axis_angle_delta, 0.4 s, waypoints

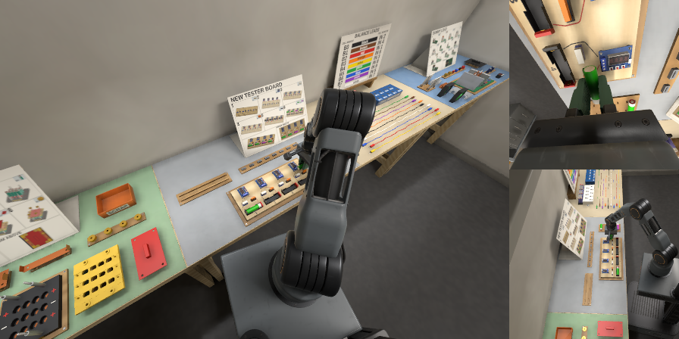R 450 -246 73, 1 0 -100, 98 21 1, 17. Base. Head -19 53. Camera 10 143 746, 57 -20 -80, -32 -95 0

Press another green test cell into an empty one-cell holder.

position: -6.9 14.2 -0.1; rotation: 0.35 0.94 0.05 0.5; gripper: 0.0
base: 0.0 0.0 0.0
